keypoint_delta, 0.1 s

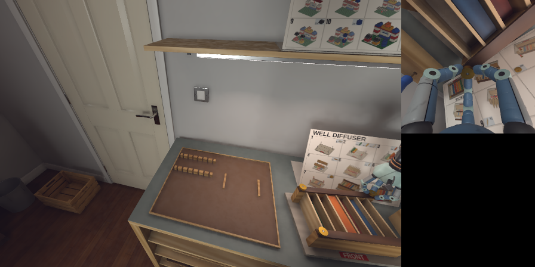R 698 584 376, 2 100 -1, -16 1 99, 22, tips 0 -20 146, 15 10 145, -16 9 146. Base. Camera 1574, 0 60 80, 100 0 0

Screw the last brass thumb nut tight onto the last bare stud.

R498500500485500514514500484t500509496i494494497m511493495 B500500500
